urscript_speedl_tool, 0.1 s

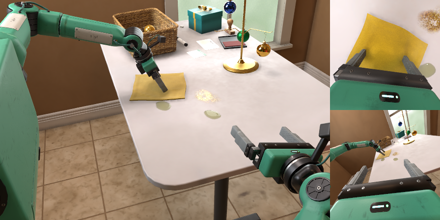R 176 428 543, -26 7 96, 94 26 23, 110. L -57 605 1125, 41 91 10, 24 0 -97, 110. Camera 1373, -4 55 83, 100 7 0

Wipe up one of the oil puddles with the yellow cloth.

speedl(in_tool([0.000, 0.000, 0.000, 0.00, 0.00, 0.00]), a=5) # right
rq_move(0) # right
speedl(in_tool([-0.049, 0.116, -0.021, 0.16, -0.06, -0.34]), a=5) # left
rq_move(0) # left
